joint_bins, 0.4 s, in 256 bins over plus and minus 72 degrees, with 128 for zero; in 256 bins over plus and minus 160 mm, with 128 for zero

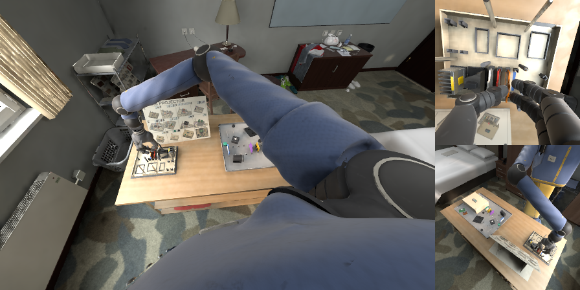R joints 87 5 -113 78 -64 1 91, 801 125 875, 3 3 -100, 30 95 4, 3, tips 0 -10 175, 15 17 177, -15 16 178. Torso joints 838. Base. Head -26 53. Camera 126 -35 1646, 54 -26 -80, -43 -90 0

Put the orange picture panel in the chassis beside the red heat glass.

129 128 128 129 127 128 128 9 128 128 128 128 127 128 128 128 128 128 128 128 128 128 128
